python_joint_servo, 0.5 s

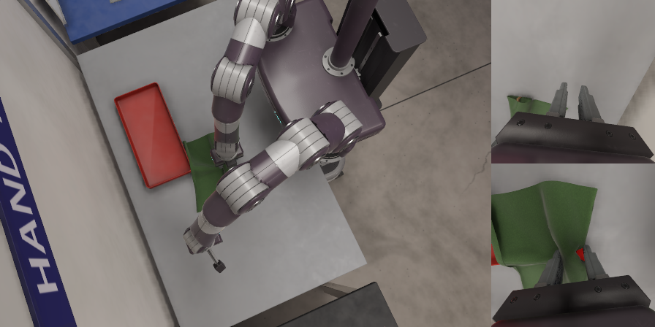R joints -46 48 37 85 -17 7 -27, 321 73 17, 5 0 -100, -100 -1 -5, 40. L joints 15 48 25 82 0 26 -105, 474 299 82, -1 0 -100, 100 0 -1, 24. Torso joints 795. Base. Camera 377 411 1462, -7 -21 -98, -92 39 -1
right.servo_j([-0.810, 0.841, 0.649, 1.484, -0.291, 0.130, -0.479])
right.gripper.move(0.040)
left.servo_j([0.258, 0.840, 0.434, 1.427, 0.002, 0.446, -1.832])
left.gripper.move(0.024)
torso.move(0.795)
base.move(0.000, 0.000, 0.000)

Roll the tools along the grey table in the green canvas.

right.servo_j([-0.797, 0.686, 0.590, 1.649, -0.189, 0.178, -0.595])
right.gripper.move(0.035)
left.servo_j([0.258, 0.839, 0.434, 1.428, 0.002, 0.445, -1.832])
